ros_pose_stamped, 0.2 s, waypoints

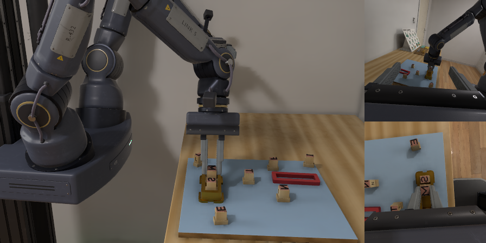R 437 -213 866, 2 -33 -94, -100 -6 0, 19. L 413 119 1058, 28 -96 -7, -96 -28 8, 110. Base. Camera 477 -951 1236, -13 93 -34, 99 14 0
right_pose: {position: {x: 0.4367, y: -0.2131, z: 0.8659}, orientation: {x: 0.719, y: -0.674, z: 0.123, w: 0.114}}
right_gripper: {position: 0.0190}
left_pose: {position: {x: 0.4130, y: 0.1186, z: 1.0580}, orientation: {x: 0.601, y: -0.417, z: 0.528, w: 0.431}}
left_gripper: {position: 0.1100}
base: {forward: 0.0000, left: 0.0000, turn_left: 0.000}

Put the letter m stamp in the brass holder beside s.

right_pose: {position: {x: 0.4357, y: -0.2142, z: 0.8623}, orientation: {x: 0.719, y: -0.674, z: 0.123, w: 0.114}}
right_gripper: {position: 0.0129}
left_pose: {position: {x: 0.4130, y: 0.1185, z: 1.0580}, orientation: {x: 0.601, y: -0.418, z: 0.529, w: 0.430}}
base: {forward: 0.0001, left: 0.0000, turn_left: 0.000}
